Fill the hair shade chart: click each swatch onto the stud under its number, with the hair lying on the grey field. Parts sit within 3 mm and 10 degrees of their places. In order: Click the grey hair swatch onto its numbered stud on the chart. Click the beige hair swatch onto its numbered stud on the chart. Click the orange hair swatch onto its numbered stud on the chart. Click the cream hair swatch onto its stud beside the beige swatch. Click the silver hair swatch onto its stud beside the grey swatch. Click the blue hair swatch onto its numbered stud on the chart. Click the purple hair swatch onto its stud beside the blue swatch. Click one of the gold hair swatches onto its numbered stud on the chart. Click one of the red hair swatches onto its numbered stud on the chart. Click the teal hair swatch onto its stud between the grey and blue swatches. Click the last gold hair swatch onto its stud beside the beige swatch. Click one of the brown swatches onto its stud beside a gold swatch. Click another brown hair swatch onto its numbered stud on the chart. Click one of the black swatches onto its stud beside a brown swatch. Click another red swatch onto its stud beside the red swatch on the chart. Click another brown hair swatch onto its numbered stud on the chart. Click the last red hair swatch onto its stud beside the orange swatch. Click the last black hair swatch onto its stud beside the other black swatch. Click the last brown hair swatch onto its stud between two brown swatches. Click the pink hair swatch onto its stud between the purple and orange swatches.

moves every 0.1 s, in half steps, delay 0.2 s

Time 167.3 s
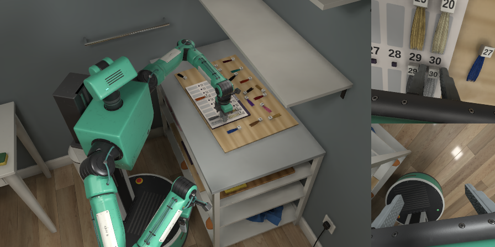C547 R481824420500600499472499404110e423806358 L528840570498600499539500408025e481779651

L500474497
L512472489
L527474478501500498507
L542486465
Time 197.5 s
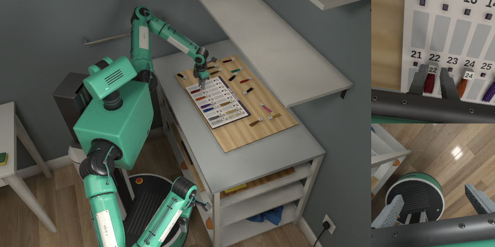C547 R481824420500600499472499404110e423806358 L503834636498600499539500408027e428732660

L616498580501504498500
L628498590501504498500
L630498591501504498500
L630498591503504497500
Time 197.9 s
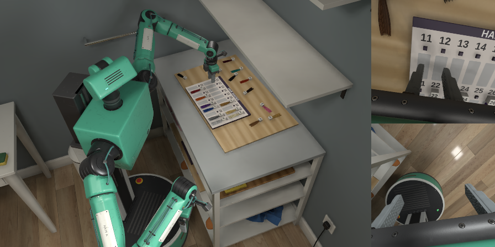C547 R481824420500600499472499404110e423806358 L524834650498600500536500407032e442744663

L633500591503506497500
L619502582
L603508571503504497500
L571508549503502497500
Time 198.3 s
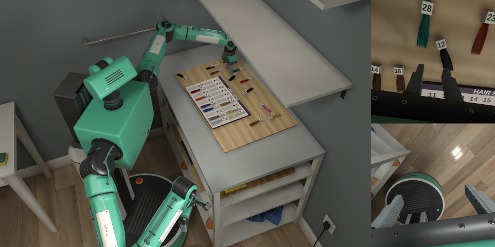C547 R481824420500600499472499404110e423806358 L552834670499600499533500406032e464764660

L539506528
L515502513
L503500505
hold
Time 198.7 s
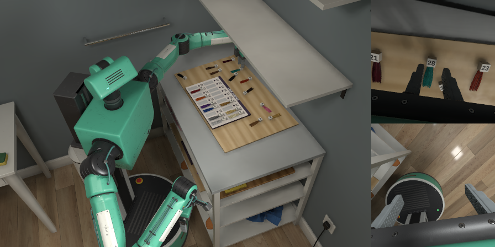C547 R482824420500600499472499404110e423806358 L565836679500600499532499405032e475773655

hold
hold
L497506500500502500500
L496516502
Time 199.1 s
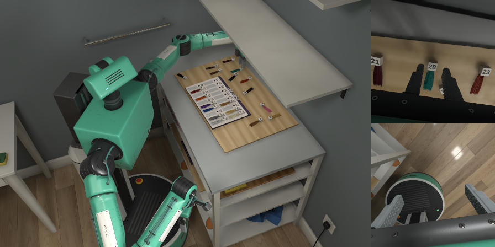C547 R481824420500600499472499404110e423806358 L566836680500600500532500405032e476774654

L497524500500502500500
L497528500
L497522500
L498512499500500500468
